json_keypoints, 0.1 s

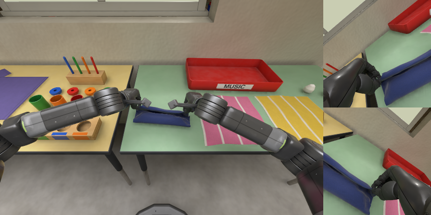R 530 -110 72, 21 9 -97, 98 -6 20, 0, tips 16 41 125, 22 52 126, 4 49 126, -13 47 122, -28 49 109. L 548 109 73, 19 -9 -98, -98 10 -20, 0, tips 14 -44 123, 21 -55 126, 4 -53 124, -12 -50 121, -28 -52 109. Base. Head 0 40. Camera 142 0 512, 68 0 -74, 0 -100 0
{"right": {"points": [505.0, -120.5, 188.8, 519.8, -109.4, 69.8, 539.4, -110.7, 73.8], "thumb": [15.7, 41.0, 124.9], "index": [22.4, 51.5, 126.1], "middle": [3.6, 49.3, 125.7], "ring": [-12.7, 47.1, 122.0], "little": [-27.7, 48.8, 109.4]}, "left": {"points": [525.1, 119.5, 190.8, 538.1, 110.2, 71.5, 557.6, 108.3, 75.5], "thumb": [14.1, -43.8, 122.5], "index": [21.0, -54.6, 125.5], "middle": [3.8, -52.9, 124.0], "ring": [-12.3, -50.2, 121.4], "little": [-27.7, -52.1, 109.4]}, "base": [0.0, 0.0, 0.000], "head": [0.001, 0.698]}

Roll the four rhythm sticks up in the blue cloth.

{"right": {"points": [493.1, -119.0, 182.8, 509.8, -108.4, 64.0, 529.3, -109.6, 68.3], "thumb": [16.7, 57.0, 118.9], "index": [20.6, 41.6, 122.3], "middle": [4.7, 45.3, 122.9], "ring": [-12.6, 47.1, 122.0], "little": [-27.6, 48.8, 109.4]}, "left": {"points": [513.1, 120.6, 184.8, 528.2, 111.3, 65.7, 547.6, 109.3, 70.0], "thumb": [16.0, -51.6, 119.6], "index": [20.9, -48.7, 122.4], "middle": [3.8, -52.4, 123.8], "ring": [-12.3, -50.1, 121.4], "little": [-27.6, -52.1, 109.4]}}
